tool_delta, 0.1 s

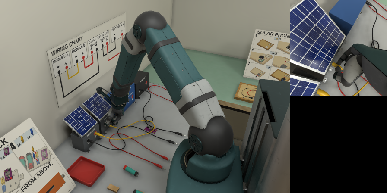R -165 774 945, -49 82 -30, 40 52 76, 0, tips 15 35 106, 19 53 109, 6 45 63. Base. Camera 811, 0 54 84, 100 0 0

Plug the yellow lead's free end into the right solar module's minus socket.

R500500500499500499500t501503499i501497499m500500500 B500500500
